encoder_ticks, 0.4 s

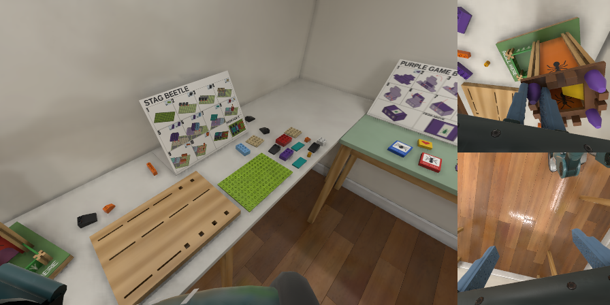R joints 38 111 -33 133 -73 84 -150, 270 -389 281, 1 1 -100, 0 100 1, 110. L joints 91 135 -89 97 104 -87 -76, 114 628 227, 21 -16 -96, 61 79 1, 19. Torso joints 408. Base. Camera 110 20 584, 72 20 -66, 27 -96 0
2485,3313,1676,3564,1220,2999,340,110,3081,3584,1030,3154,3236,1058,1183,19,408,0,0,2048

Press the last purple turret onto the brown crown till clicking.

2485,3311,1682,3564,1221,3004,343,110,3080,3582,1025,3155,3234,1060,1182,0,407,0,0,2048
